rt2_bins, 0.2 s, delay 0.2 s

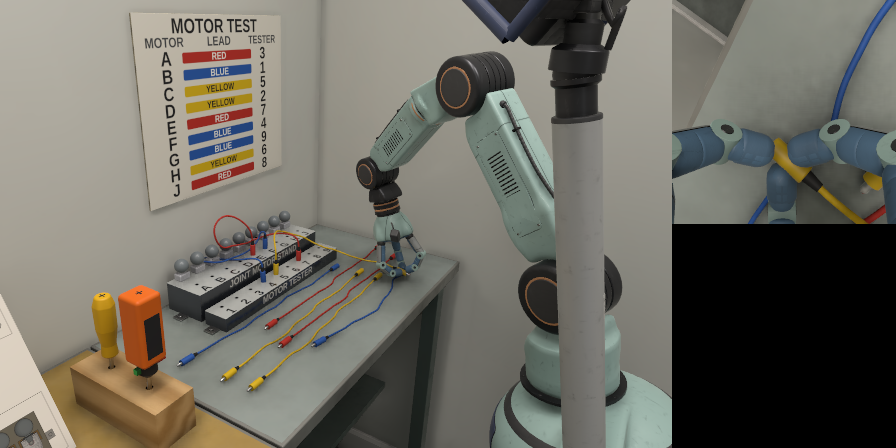R 335 -191 20, -34 0 -94, 94 3 -34, 10, tips 0 -15 132, 11 5 132, -11 5 132. Base. Camera -106 853 587, 48 -79 -37, -85 -53 3

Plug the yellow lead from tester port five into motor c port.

0 128 128 128 128 128 128 255 128 128 128 128 128 128 128 128 128 128 128 128
